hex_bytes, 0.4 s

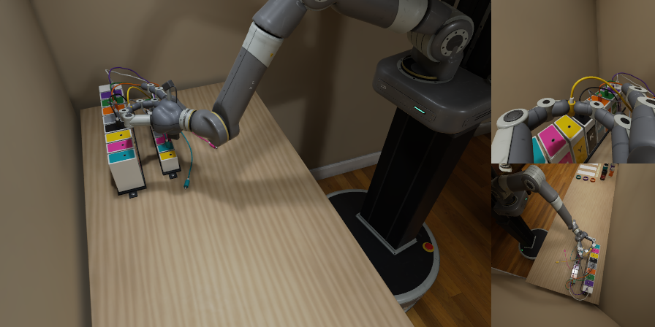R -327 600 832, -93 5 36, 36 21 91, 5, tips 0 -18 157, 30 95 176, 0 10 159, -30 95 176. Base. Camera 813, 0 70 71, 100 0 0

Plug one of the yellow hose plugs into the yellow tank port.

61378A9988017FA5CCFFF800800800800800800800800800800800800800800800
